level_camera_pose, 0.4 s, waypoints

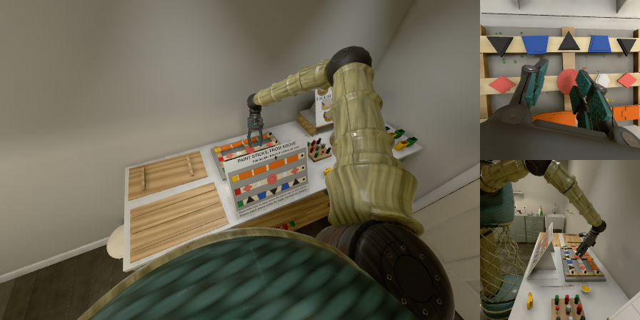R 89 718 742, 4 91 -42, -100 0 -8, 48. Base. Head -27 50. Camera 819, 0 76 65, 100 0 0
R522680435504591458400500492048 B500500500 E500500

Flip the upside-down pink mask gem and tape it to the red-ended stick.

R501679427477569431405500531048
